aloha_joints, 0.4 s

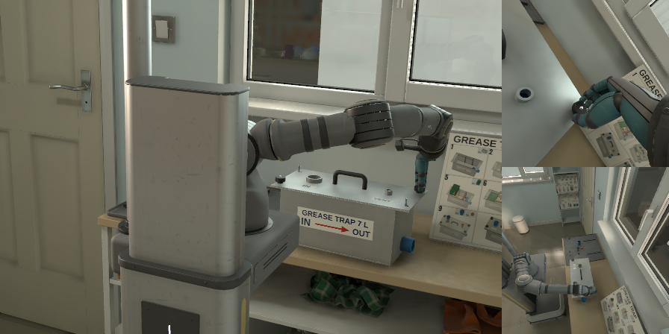R joints 81 74 75 75 -52 47 -30, 531 -291 170, -1 0 -100, 98 22 -1, 23, tips 13 22 104, 18 58 105, 4 57 105. Torso joints 575. Base. Camera -1175 -562 692, 88 38 -28, 40 -91 3
[1.407, 1.285, 1.301, 1.312, -0.909, 0.817, -0.531, 0.29, 0.013, 0.022, 0.104, 0.018, 0.058, 0.105, 0.004, 0.057, 0.105, 0.575, 0.000, 0.000, 0.000]

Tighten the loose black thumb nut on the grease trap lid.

[1.123, 0.792, 0.752, 1.597, -1.179, 0.480, 0.866, 0.06, 0.015, 0.039, 0.100, 0.017, 0.046, 0.102, 0.004, 0.052, 0.103, 0.575, 0.000, 0.000, 0.000]
